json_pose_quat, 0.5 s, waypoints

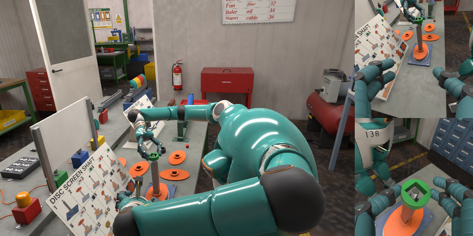R 378 -183 1037, -32 81 -50, 86 47 21, 45, tips 0 -27 145, 12 38 146, -12 31 149. L 432 162 1094, -3 -88 -48, -98 13 -17, 61, tips 0 40 146, 12 -39 147, -12 -38 146. Base. Camera 386 726 1580, -12 -92 -38, -99 15 -4
{"right": {"position": [0.378, -0.183, 1.037], "rotation": [0.379, -0.396, -0.769, -0.329], "gripper": 0.045, "thumb": [0.000, -0.027, 0.145], "index": [0.012, 0.038, 0.146], "middle": [-0.012, 0.031, 0.149]}, "left": {"position": [0.432, 0.162, 1.094], "rotation": [0.331, 0.532, -0.676, 0.388], "gripper": 0.061, "thumb": [0.000, 0.040, 0.146], "index": [0.012, -0.039, 0.147], "middle": [-0.012, -0.038, 0.146]}, "base": [0.000, 0.000, 0.000]}

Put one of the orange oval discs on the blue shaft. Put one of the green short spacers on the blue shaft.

{"right": {"position": [0.378, -0.183, 0.997], "rotation": [0.379, -0.399, -0.769, -0.324], "gripper": 0.030, "thumb": [0.000, -0.018, 0.143], "index": [0.012, 0.039, 0.147], "middle": [-0.012, 0.019, 0.147]}, "left": {"middle": [-0.012, -0.039, 0.147]}}
